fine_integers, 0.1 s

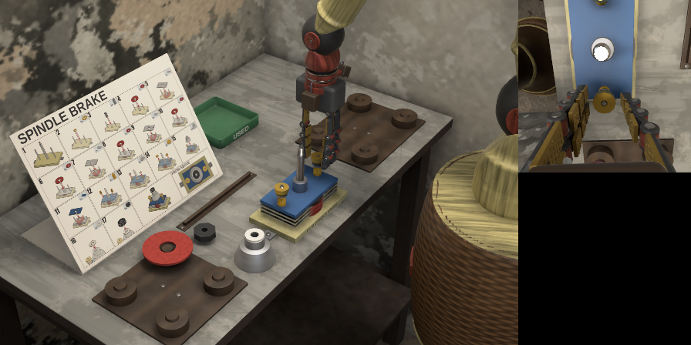R 423 -172 112, 0 0 -100, 92 -40 0, 43. Base. Camera 223 1225 1072, 19 -79 -58, -97 -22 -1
42254,-17197,11187,26272,17219,31,4291,0,0,0

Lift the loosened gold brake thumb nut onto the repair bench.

42265,-17250,11124,29788,9964,14,4294,1,3,-1
